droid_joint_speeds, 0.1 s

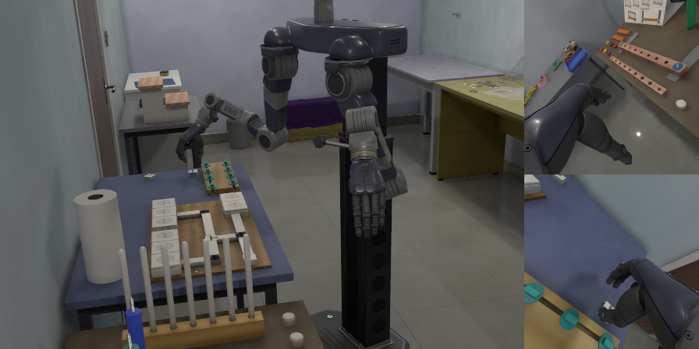R joints 91 25 -24 84 41 -85 -54, 308 -575 86, 0 1 -100, 99 -15 0, 44, tips 15 17 124, 23 76 126, 6 77 126, -10 40 66, -21 39 60. L joints 105 28 -49 119 16 -99 16, 268 538 216, 0 0 -100, -50 -87 0, 96, tips 15 12 123, 21 -106 124, 4 -106 125, -13 -107 122, -28 -104 102. Torso joints 652. Base. Camera 976 1588 772, -39 -86 -33, -90 43 -6

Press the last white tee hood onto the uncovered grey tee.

[-0.05, 0.10, 0.13, -0.30, -0.30, 0.44, 0.42, 0.54, 0.000, 0.000, 0.000, 0.000, 0.000, 0.000, 0.000, 0.000, 0.000, 0.000, 0.000, 0.000, 0.000, 0.000, 0.000, 0.00, 0.00, 0.00, 0.00, 0.00, 0.00, 0.00, 0.00, 0.000, 0.000, 0.000, 0.000, 0.000, 0.000, 0.000, 0.000, 0.000, 0.000, 0.000, 0.000, 0.000, 0.000, 0.000, 0.000, 0.000, 0.000, 0.00]
